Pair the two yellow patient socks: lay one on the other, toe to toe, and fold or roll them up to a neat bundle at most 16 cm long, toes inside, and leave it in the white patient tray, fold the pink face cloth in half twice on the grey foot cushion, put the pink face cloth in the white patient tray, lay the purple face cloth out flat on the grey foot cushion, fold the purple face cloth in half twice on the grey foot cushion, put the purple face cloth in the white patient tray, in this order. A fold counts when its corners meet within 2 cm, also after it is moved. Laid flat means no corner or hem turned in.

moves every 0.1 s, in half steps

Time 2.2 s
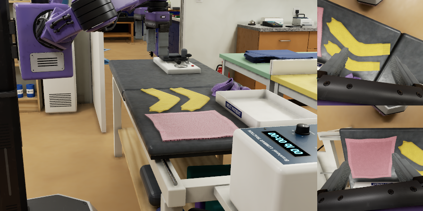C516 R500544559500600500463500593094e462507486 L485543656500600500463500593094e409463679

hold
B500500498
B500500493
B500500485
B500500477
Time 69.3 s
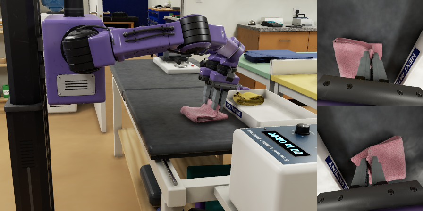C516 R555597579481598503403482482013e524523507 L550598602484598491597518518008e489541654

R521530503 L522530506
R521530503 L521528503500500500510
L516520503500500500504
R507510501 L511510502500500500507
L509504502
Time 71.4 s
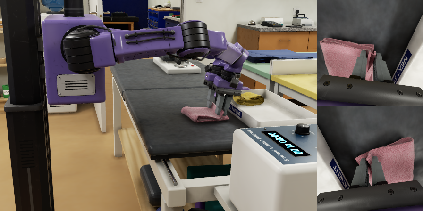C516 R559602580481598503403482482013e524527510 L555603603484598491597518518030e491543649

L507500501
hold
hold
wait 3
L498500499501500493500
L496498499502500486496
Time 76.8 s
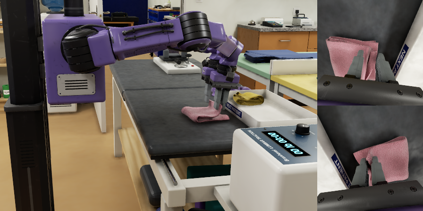C516 R557597579488599504402489482013e524521506 L554597603491599492598511518031e489540653

hold
hold
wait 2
L503508500500498500504e500512497
Re501506498 L504514498
L503522500
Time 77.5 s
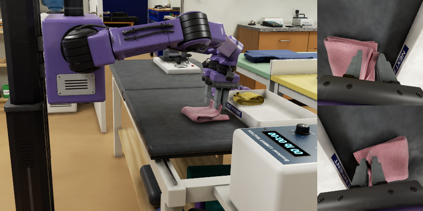C516 R557597579488599504402489482013e524521506 L555599603491599492598511518035e489541653

R500500500 L503522500500500500495
L498518499
L494512498500500500483
L493504499
L493502499
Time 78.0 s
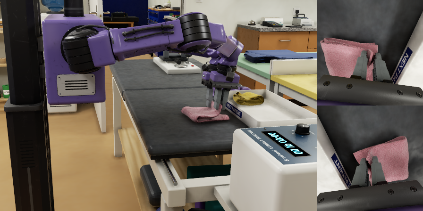C516 R557597579488599504402489482013e524521506 L554602603490599492598511518018e489543653

L494500500
hold
hold
L500500500500500500491
L498500499500500500491
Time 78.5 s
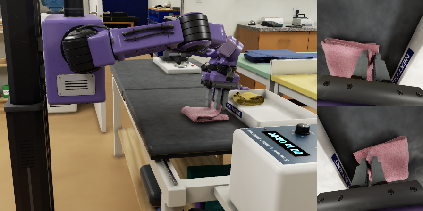C516 R557597579488599504402489482013e524521506 L554602603490599492598511518017e489543653

L498500499500500500492
L498500499500500500495
L500500500500500500495
hold
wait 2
R481486494500498500500 L477482493502498501500
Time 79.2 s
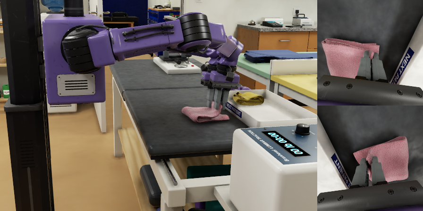C516 R557596579488599504402489482013e524521506 L553602602490599492598511518007e489543653

R460472488500494500500 L452464487502496501500
R439458481500492500500 L428446479502492501500
R425450476499490502500e493458454 L415438476499490502500e473466546
R419448474497490503500e490458451 L409436473500490503500e473466543
R417448473497490503500 L406436473499490504500e474466538
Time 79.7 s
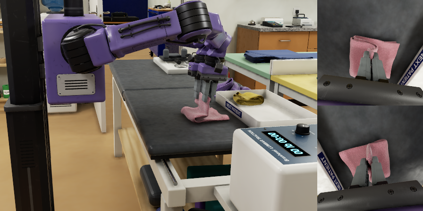C516 R546589576488599503403489477013e523514498 L540592599491599492597511523007e485537661

R419452474499490504500 L406440473499490504500
R423456475499490504500 L409444473500490503500
R433462479500492503500 L420454475500492503500
R452472485499494502500 L439466481499494504500
R494486498498496506500 L487482497499496507500e499494502
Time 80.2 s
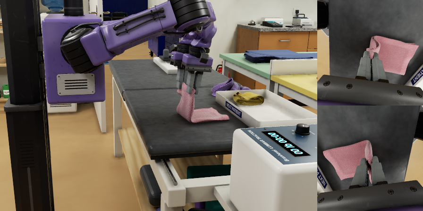C516 R531580571487599502405488471013e520506490 L523581593490599491595512529007e480529667

R539502513496496510500e509520529 L535500512498498509500
R577526525495498512500e518544553 L575522524497500513500
R594546529497500513500 L592544528495500514500
R590562528497500513500 L588558527495500514500
R575570524496500510500 L574566525495498512500
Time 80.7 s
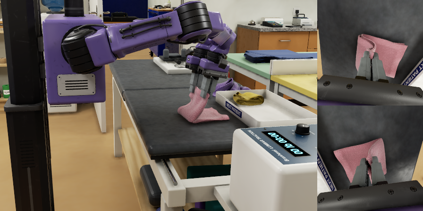C516 R546587576477597499407478470013e523514500 L537587598481597488593522529007e485533661

R556566518498500509500 L555564519498498509500
R542556513498500506500 L541554514498500506500
R525536508 L525536508
hold
hold
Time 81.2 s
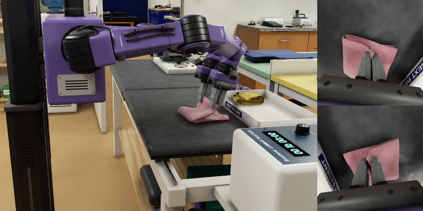C516 R552595578474596498408474471013e524523510 L544596600477596487592526529007e488538656

R500502500
hold
hold
hold
hold
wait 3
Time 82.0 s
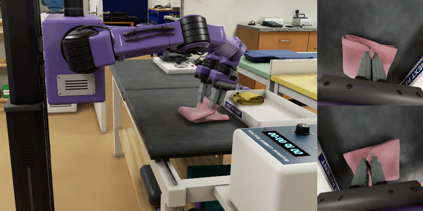C516 R553596578474596498408474471013e524523510 L544596600477597487592525529007e488538656

R510492504 L510494504500498503500
R519488509 L517488507
R519488509502502501500 L517488507
L510492504
hold
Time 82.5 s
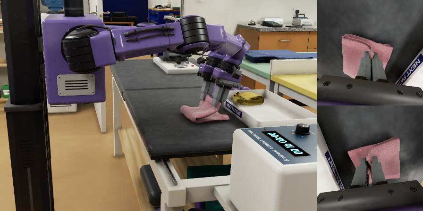C516 R555594579473596498408474471013e524523512 L546594601476596487592526529007e489537654

R500498500500500500500
hold
hold
R504510501500500497500 L500510500500500497500
R509520502501498493500 L499518502501500493500e495516509
R512528505502498491500 L499526502501500490500
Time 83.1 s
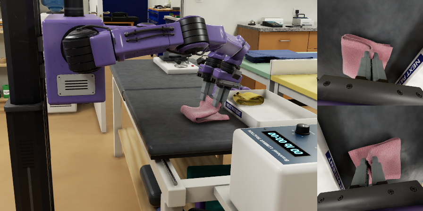C516 R556595579474597498408475471013e524524513 L546595601478597487592525529007e489538654

R513528506502498491500 L497526500
L498518499500500494500
R504510501501500496500 L498510499
L500504500501500498500
hold
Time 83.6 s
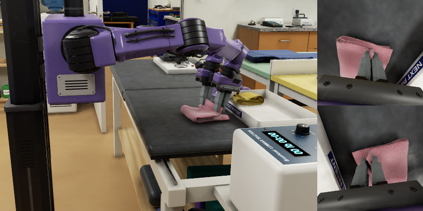C516 R557599580479598499407479470013e524525513 L546599601482598487593521529007e488540656

hold
hold
R481478494501498498500e503484476 L480480496501496498500
R461456490501496496500e503466457 L460458488501494496500
R438434483502494494500 L436440481502492494500
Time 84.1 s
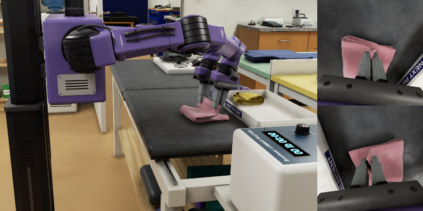C516 R555597580479598500407480469013e524523510 L544597601483598488593520531007e487539658

R422426477502492494500 L422432477502492494500e472462544
R413430474502492494500 L413436474502492494500e469464542
R412438473502492494500 L412440473502492494500e468464536
R418450475501492496500 L419452477504492495500e472468532
R435464480 L435466483503494497500
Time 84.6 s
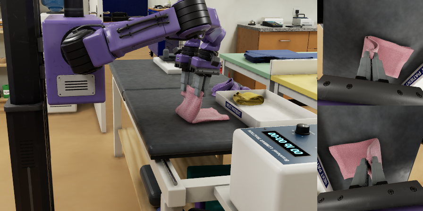C516 R537582574485599501408486464013e522511496 L526583595489599489592514537007e480531666

R483480495499496502500 L481482497502496501500
R532502512496498507500 L529504510498498506500
R572524524496498510500 L565526520495498512500
R590544528495500512500e514560571 L580542525494500513500e529530467
R585558527495500512500 L578554523494500513500e530538463
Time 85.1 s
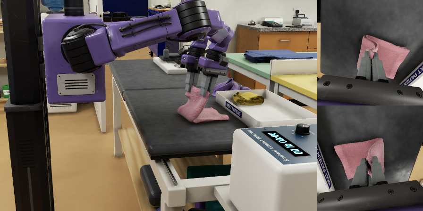C516 R546585577479598498409480463013e523513502 L534586598484598487590520538007e482531664

R574566525496500510500 L567558521495500512500e526544464
R558562519498500509500 L551556515496500510500
R542554513498500506500 L536548510
R525534508 L522532506
R511518502
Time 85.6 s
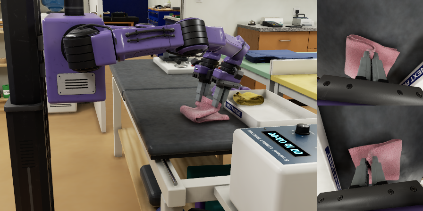C516 R556596580473596496411474463013e523525515 L543596600478596485589526537007e487538658

L503504503500498500500
hold
hold
R477482493500500497500 L480482493500500497500
R452462485502502494500 L458466487502502494500
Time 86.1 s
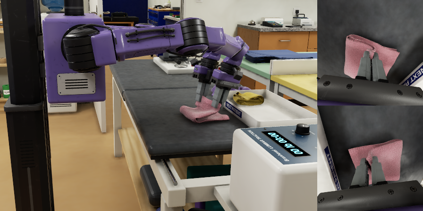C516 R555595580474597496410475463013e523525514 L541595600479597485589525537007e486538658

R426444475504502490500e500434418 L435448480504504490500
R413436469505504488500e496434411 L422440474505504488500
R407436466505504488500 L417440473505504488500
R409440468504504490500 L420446472504504490500
R417450470502502491500 L429456475504504493500e480470520
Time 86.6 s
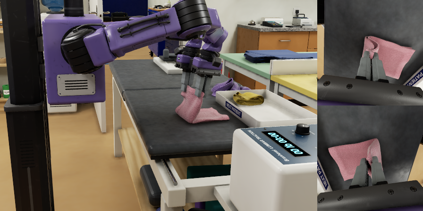C516 R537583574483599500408484465013e522511497 L526584595487598488592516535007e481531666

R435462477502502494500 L446466482502502494500e487478512
R484480494500500500500 L491482498500502500500e497496503
R535498515498500506500 L538500515499500504500e509504489
R576526529496500510500 L574526528496500510500e524524476
R592548535495500512500 L590546534497500513500
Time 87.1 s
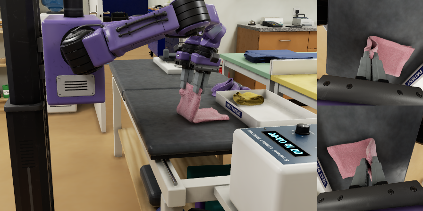C516 R539581575481598499408482466013e521509497 L529582596485598488592518535007e481530666

R589562533495500512500e516566578 L586558533494500513500
R574572528496500510500 L571568528495500512500
R557568521498500509500 L554564521495500509500
R542556516498500506500 L539554516498500506500
R525536508 L523536510
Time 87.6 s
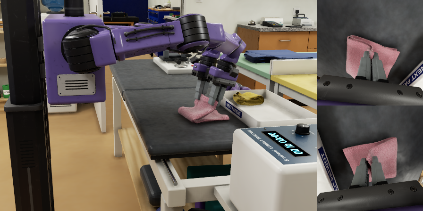C516 R553594580474596496410474466013e524522511 L542595601478596485590526534007e486537659

R510518504
hold
hold
hold
R509522502502500494500 L513520501502500494500
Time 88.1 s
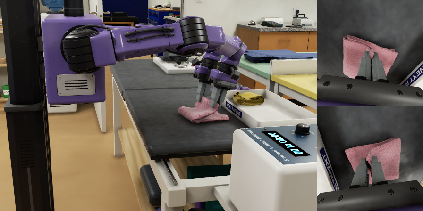C516 R553596580474596496410474466013e523524513 L543596601478596485590526534007e487538658

R517542505505500488500 L524540503505500488500
R520556504508500485500 L527552503506500484500
R519552503508500485505 L524548503506500484505e497530497
R516536503505500488500 L519534503505500488500e496522499
R513518503504500490510 L514518505502500491503
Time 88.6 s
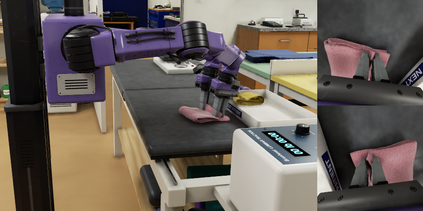C516 R557605581482598500408483465024e524527512 L547604602487598489592516535016e487543657

R513508503502500491500 L512508505504500493500
R514504505502500491500 L512504505504500493508
R514502505504500490500e501502490 L513502503505500488500
R514502505506500487512 L514502505505500486509
R514502505507500483500 L513502506507500483500
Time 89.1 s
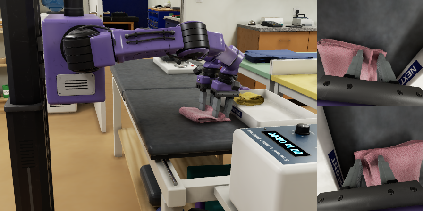C516 R560605582489599503407491465036e524527512 L550605603494599491593509535033e487543657

R514500505507500480508 L512500505506500481506
R512500505 L509500505505500486500
R506498502502502491497 L505498504
R503488503 L503488503
R502474501501500498500 L502474501
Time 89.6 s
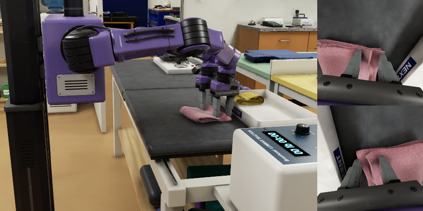C516 R561604582497600505406499466041e524525509 L551604603501600494594501535039e485542659

R502452501 L500454500
R500440500 L500440500e499474504
R498450499 L500450500
R498470499500500500503
L500490500
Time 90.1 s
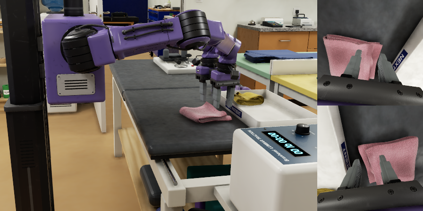C516 R561595582498600506406500465044e524520508 L551595603502600494594500535039e485538660

hold
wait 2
R500500500
hold
hold
R501524498502496491489 L497522495504496493494
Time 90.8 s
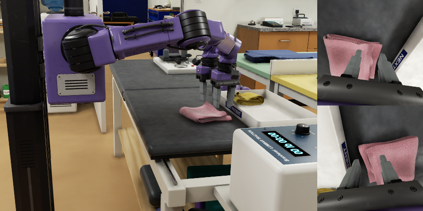C516 R561595583498600506406500465044e524520508 L551595603502600494594500535036e485538660

R500546497505494486500e504516480 L494544489506492487500
R497556495505494486500 L492556491506492487500
R495550496 L495552493
R494532495502498494500 L493534496504498493500
R491516495504498493492 L491518495504500493491
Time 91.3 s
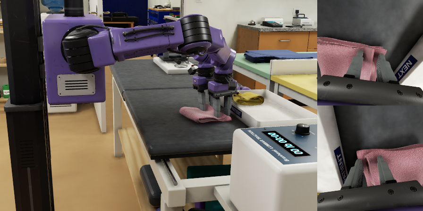C516 R561604582505600508408507462033e524522505 L550604602509600498592493539033e485541660

R488506495504500493500 L488506495502500491500
R487504494505500491492 L488504495504502490492
R488504495504500493500 L488504495504500490500
R488504495504500493491 L488504495504500493492
R490504496502500494491 L490504496502500494492
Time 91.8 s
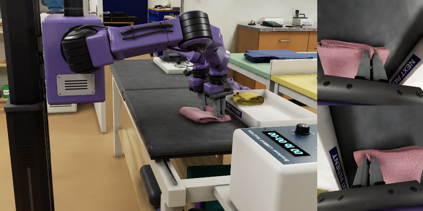C516 R558604581511599511408515462008e524520502 L548604601516599500591485538008e483541662

R495500496500500497500 L494502498500500500500
R501490498492500512500 L497490500497500513500e505500494
R503478500487500526500 L502478501489500528500e510498485
R504466501485500538500 L503466503485500538500
R502460501484500539495e497518548 L503460500484500539500
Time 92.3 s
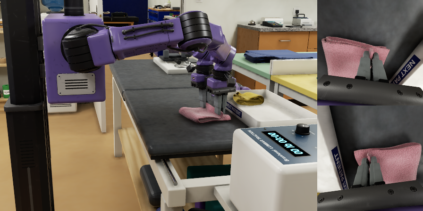C516 R559600581498600505407500462005e524520504 L548601601502600495592500539008e484540661

R499470502488500529500 L501468498488500529500
R497482500
hold
hold
hold
hold
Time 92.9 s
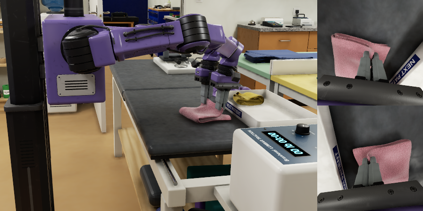C516 R558597581488599501408490462005e524522509 L548597601492599491592511538008e487539658

R504504501 L503502503
R507508504 L506502502
R509510505 L509504505
R509510505500500500519 L509506505500500500528
R509508502503500497500 L507504504501500496500
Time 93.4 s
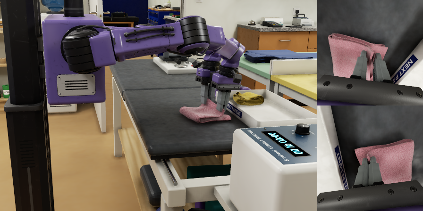C516 R560599581488599501408490462018e524524511 L549598602492599491592511539033e487539657

R507504501505500494539 L506502502501500493540
R509500502505500491500 L510500504504502490530
R510496504505500488500 L516496506503502487500
R509494505505498488500 L517492507505500488500
R509488505505498488500 L517488507505500488500
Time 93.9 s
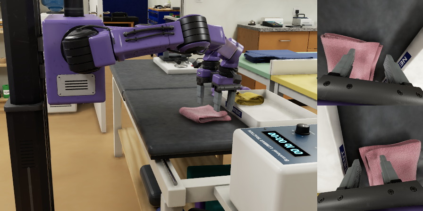C516 R561599582494600504408496462044e524523509 L551598602499600493592504538066e486539658

R506478502 L510482504
R503470500 L504478501
R501474498 L500482500
hold
R500494500 L500496500
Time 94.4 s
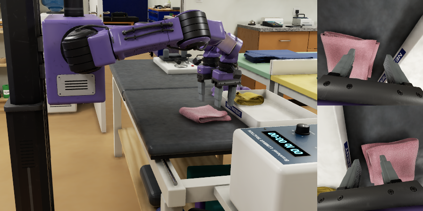C516 R562594582497600506408500461044e524520508 L553594603502600495592500538066e486537659

hold
hold
B500500504
B500500512
B500500520
B500500517
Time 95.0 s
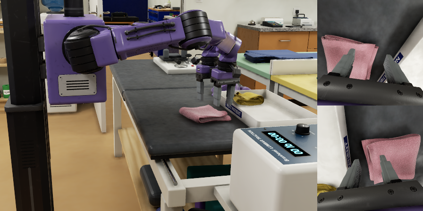C516 R561594586497600506409500459044e525520511 L551594607502600495591500541066e483537660

hold
hold
hold
R492496493501512498503 L499496504501512498500 B500500500
R482492490501526498508 L498492511500526497500
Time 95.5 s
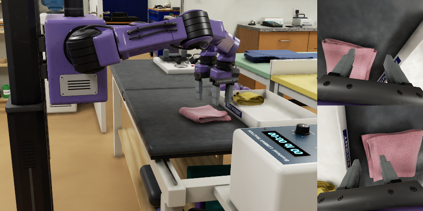C516 R561594588497600506409500458045e526519512 L550594609502600495591500541066e482537661

R474488485501540496500 L500488516501540496500
R466486481501548496505 L501486514501548496503
R458486479501556496500 L505486515501556496500e495508506
R452486479501562496506 L508486515500562494500e496516505
R444488482501568496500e480444483 L509488511500568494500e497518503
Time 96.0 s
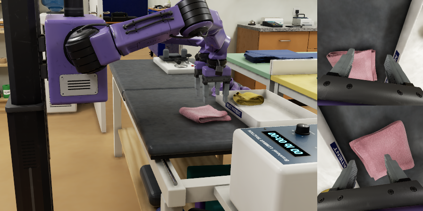C516 R554592585503600507400504491063e524510507 L551592612504600494600497508069e480538663

R440490487500572494506e476442494 L512490505498572493503e500518497
R434492493500576494500e470438513 L514492496498574493500e502518491
R433496500498578493504e465438531 L513496488498576493500e506518490
R437500508497578495500e462444546 L512500481497576492500e508520485
R439504515497576495500e458452559 L508504473495576493500e509522484
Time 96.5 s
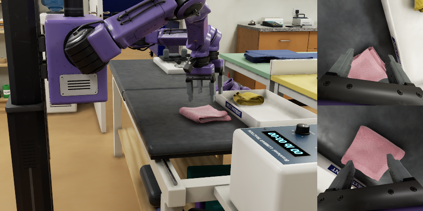C516 R541590584510599503410508543073e518497509 L554590611504599490590492457072e481541662

R447508520497574495500e459462568 L502510467495574493500e509524484
R453512523497570495500e460472569 L498512466497570495500e509524484
R462512522495564496500 L492514466495564496500
R468512525495558496500 L489512467495558496500
R475512523497552497500 L487512470495550496500
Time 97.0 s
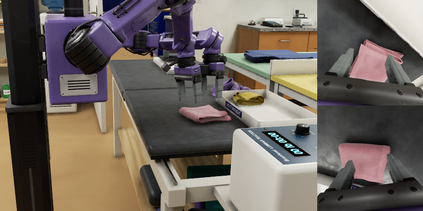C516 R531592588513599494441513580073e510491523 L553593604501599486559488420072e482546658

R481512518497544497500 L487510472497542497500
R487506512498530499500 L490506481497528497500
L495504490497516500500
R499500502
hold
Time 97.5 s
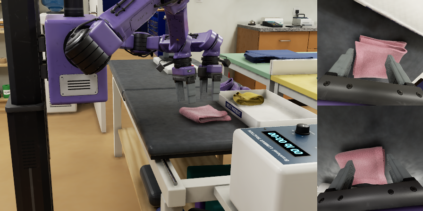C516 R529594591513599490459515590073e506491529 L551594601500599483541485410072e483547657

hold
hold
R497500503499496502500 L499528507501496498500e492522503
R496502505499494502500 L501556514503492497500e489534504
R496508505499494502500 L501572514e487540502
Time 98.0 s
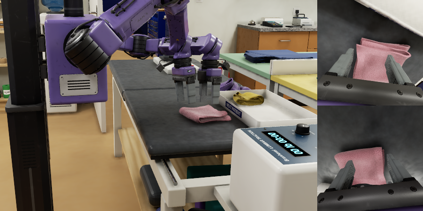C516 R528594591512599490458515589073e506492530 L551597602500599484543485411072e482550658

R499516502 L501566508
R498536499 L501544498498498499500
R498556499e515532516 L504522493496500499491
R498564499e515536519 L505508488494500498500
R500558500 L506502487493500496484
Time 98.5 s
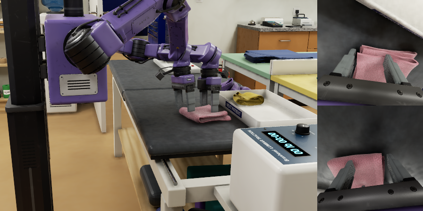C516 R528603591512599489456515589073e508496532 L552606602502598482544483412053e481554657

R503538497498500499500 L508502485493500496500
R505520491496500499490 L506502487493500496490
R505506488494500498500 L508500485493500496500
R506504487494500498490 L508500485493500496490
R509502484493500496500 L508500485493500496500
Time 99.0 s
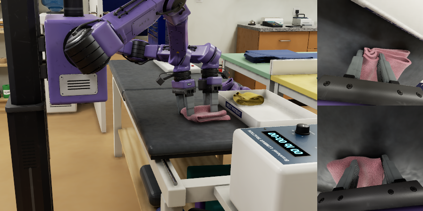C516 R529606590514598486457518588053e508498534 L553606599505597476543477413033e480555657

R509502484493500496490 L508500485494500498490
R509502484493500496500 L508500485494500498500
R506500484493500496490 L508500485494500498490
R508500485491500498500 L505500488494500498490
R506500484491500498490 L504500493497500497491
